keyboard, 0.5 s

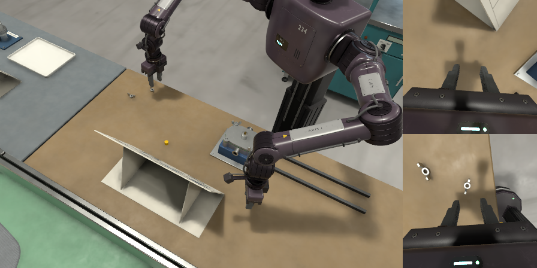R -150 1015 1095, 1 100 0, 62 0 78, 40. L 215 996 512, 0 100 0, 4 0 100, 40. Base. Camera 1088, 4 78 62, 100 -5 0

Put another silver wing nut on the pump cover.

R> a19 f19 w14
